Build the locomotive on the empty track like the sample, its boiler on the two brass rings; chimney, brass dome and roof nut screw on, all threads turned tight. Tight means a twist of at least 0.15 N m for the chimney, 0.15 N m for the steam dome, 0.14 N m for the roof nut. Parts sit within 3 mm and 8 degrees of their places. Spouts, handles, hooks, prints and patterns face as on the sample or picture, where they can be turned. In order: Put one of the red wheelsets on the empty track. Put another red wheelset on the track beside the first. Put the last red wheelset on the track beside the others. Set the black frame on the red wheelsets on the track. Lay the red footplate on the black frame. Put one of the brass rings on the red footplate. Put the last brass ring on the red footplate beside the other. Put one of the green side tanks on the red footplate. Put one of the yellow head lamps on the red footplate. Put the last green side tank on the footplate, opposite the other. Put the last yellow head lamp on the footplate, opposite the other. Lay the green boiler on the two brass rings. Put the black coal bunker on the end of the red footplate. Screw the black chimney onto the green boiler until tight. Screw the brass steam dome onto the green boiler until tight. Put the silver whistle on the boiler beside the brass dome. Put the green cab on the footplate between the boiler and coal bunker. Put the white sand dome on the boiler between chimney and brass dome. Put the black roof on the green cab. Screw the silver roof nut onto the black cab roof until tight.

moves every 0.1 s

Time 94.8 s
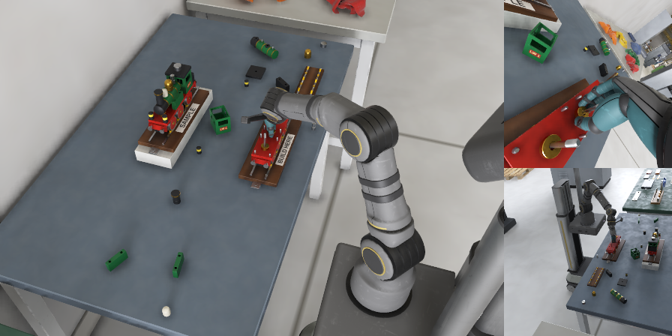C547 R511741511500600501506499600015t512524604i520551606m505552605e552663425

R500499500t500499500i500501500m500501500
Rt500499500i499502500m500501500
Rt500498500i499502500m500502500
Rt500498500i500502500m500502500
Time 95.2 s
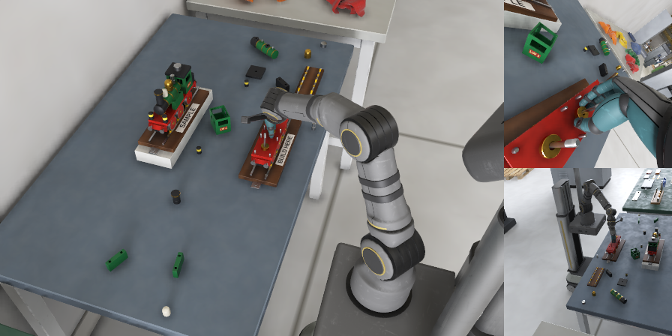C547 R511741511500600501506499600019t511522604i519553606m505554605e552662425

Rt500495500i500506500m500505500
Rt501496500i500507500m500505500
Rt501498500
Ri500502500
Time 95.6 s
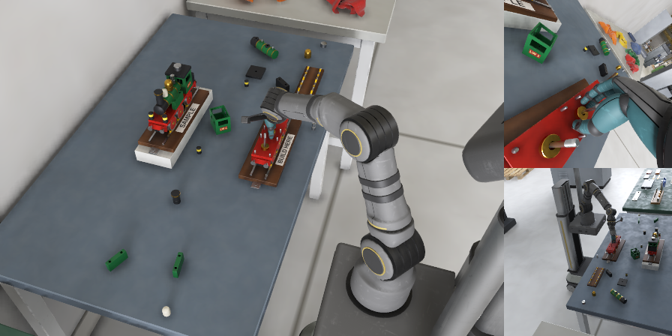C547 R511741511500600501506499600029t512518604i519560606m505559605e552662425

R499498501
R499489500
R499477500
R499464499
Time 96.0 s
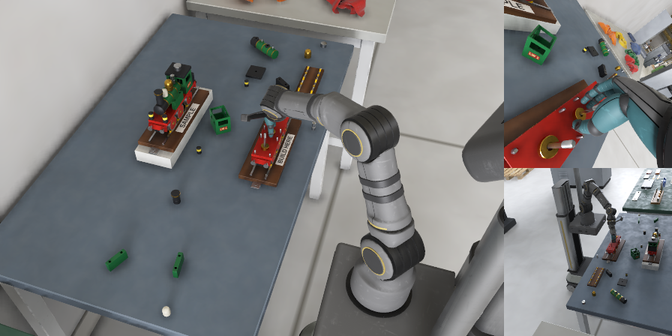C547 R511738511500600501506499600029t512518604i520560606m505560605e553662424

R496456497
R488456488
R477463478500499500500
R465479465500496500500
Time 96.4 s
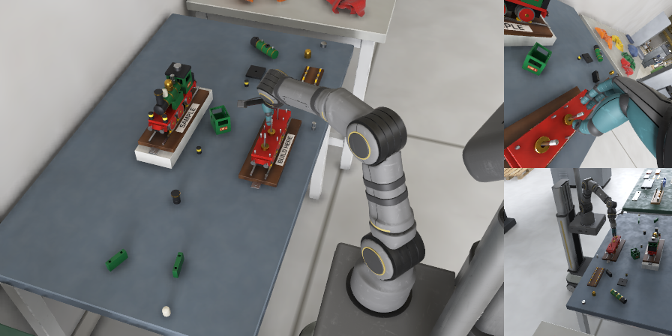C547 R508725508500600501505499600029t512518604i520560606m505560605e555660420

R456494457500492500500
R451506452499488500500
R449511450500486500500
R448514449499485500500
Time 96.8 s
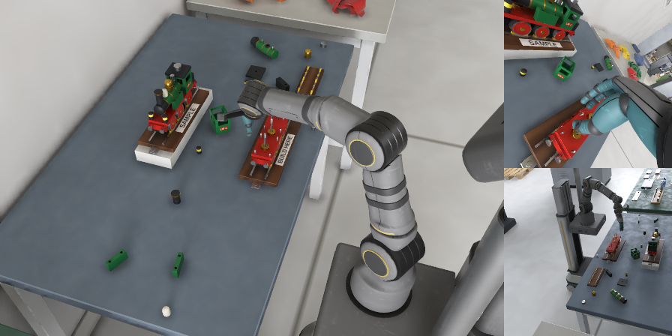C547 R493725494500600501495499600029t512518604i520560606m505560605e553659416

R448514449500485500500
R448515449499485500500
R448515449500485500500
R448515449500484500500
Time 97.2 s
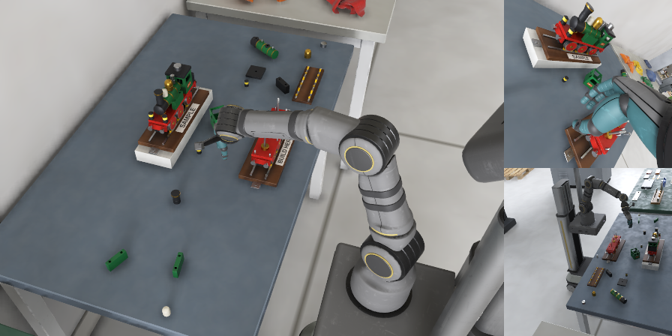C547 R477729478500600500479500598029t512518604i520560606m505560605e550660414

R449514449500484500500
R449514448499484500500
R449514449499485500500
R448514449499485500500e475513503
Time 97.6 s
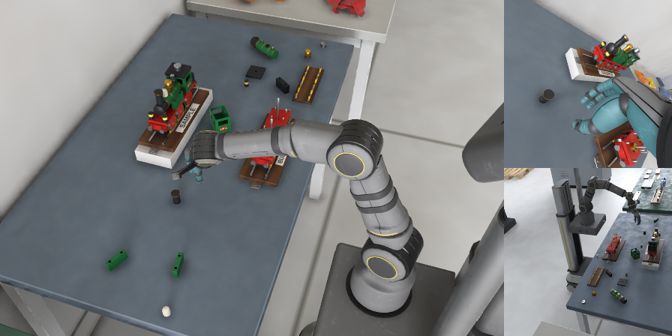C547 R460734462500600500462500592029t512518604i520560606m505560605e543662414

R448514449500485500500
R449514449500484501500
R449514449500484501500
R449515449500484501500
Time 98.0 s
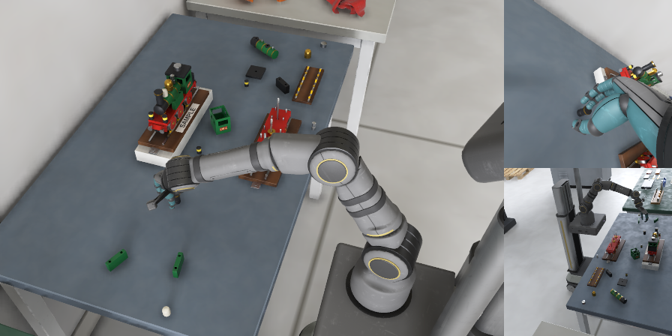C547 R444738445500600500447500585029t512518604i520560606m505560605e534667414

R449515449500485500500
R449515449500485500500
R449514449500485500500
R449514450499487501500
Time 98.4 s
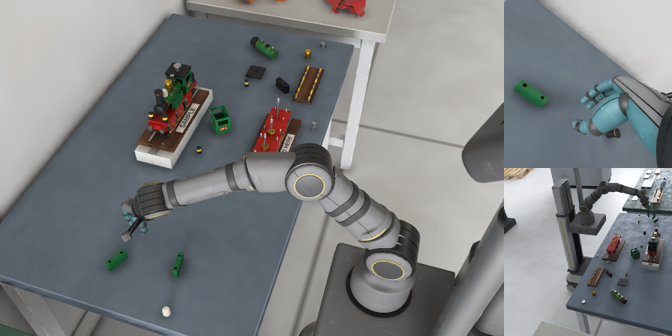C547 R428743429501600501434500575029t512518604i520560606m505560605e523676412

R452514453499489501500
R463516463
R475518475500496501500
R487514487
